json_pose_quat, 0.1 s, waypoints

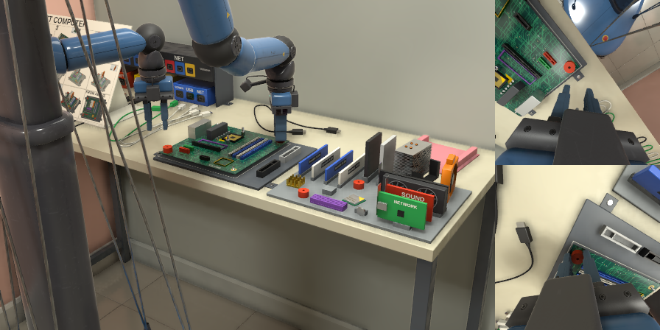R 523 -154 859, 0 0 -100, -79 -61 0, 23. L 325 96 901, 0 -1 -100, -64 77 0, 29. Base. Camera -798 -1000 1489, 74 53 -42, 58 -82 -3
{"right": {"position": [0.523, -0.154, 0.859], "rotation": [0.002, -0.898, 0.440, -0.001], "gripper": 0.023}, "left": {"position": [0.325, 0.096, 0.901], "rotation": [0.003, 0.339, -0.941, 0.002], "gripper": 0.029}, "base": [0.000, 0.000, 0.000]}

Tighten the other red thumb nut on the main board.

{"right": {"position": [0.523, -0.155, 0.860], "rotation": [0.001, -0.688, 0.725, 0.003], "gripper": 0.017}, "left": {"position": [0.348, 0.170, 0.915], "rotation": [-0.002, 0.612, -0.791, 0.000]}}
